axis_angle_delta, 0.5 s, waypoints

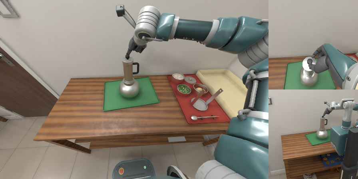R 609 -40 1125, 24 46 -86, 89 -46 1, 12, tips 15 29 124, 16 66 125, 7 44 63, -10 42 56, -22 42 51. Camera 132 -11 1363, 66 -8 -75, -12 -99 0

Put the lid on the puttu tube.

position: -3.9 -7.8 3.5; gripper: 3.5; thumb: 0.0 -1.6 0.0; index: -0.1 1.6 0.0; middle: 0.0 -0.1 1.0; ring: 0.0 -0.2 0.6; little: 0.1 -0.3 0.7
